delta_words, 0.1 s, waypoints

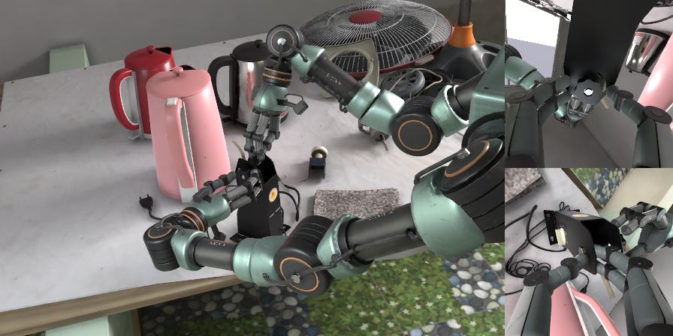R -57 799 1160, -30 87 -39, -47 -49 -74, 1, tips 0 -9 142, 12 10 145, -12 9 144. L -94 818 1100, 58 1 81, -79 24 56, 46, tips 0 32 145, 12 -31 147, -12 -31 147. Camera 1004, -5 58 81, 100 9 0

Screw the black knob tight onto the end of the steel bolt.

R down 1 near 1 tipnear 1 close 1t500508497i500480488m500480488 L down 1 tipnear 9 tipright 12 close 1t500501500i500500500m500500500
